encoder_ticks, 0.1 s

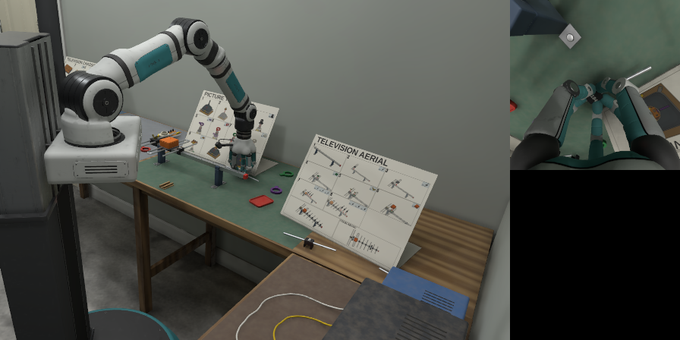R joints -40 61 77 0 41 2, 538 405 30, 0 0 -100, 79 62 0, 15, tips 0 -11 145, 15 -5 145, 8 17 145, -6 16 144, -21 -7 146. Torso joints 697. Base. Camera 229 -1012 676, 23 89 -40, 97 -22 7
1591,2743,2930,2051,2520,2068,15,0,-11,145,15,-5,145,8,17,145,-6,16,144,-21,-7,146,697,0,0,2048

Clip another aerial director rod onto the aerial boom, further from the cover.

1589,2710,2948,2050,2536,2031,0,0,7,133,-11,3,127,1,-8,130,-3,-8,131,6,2,128,697,0,0,2048
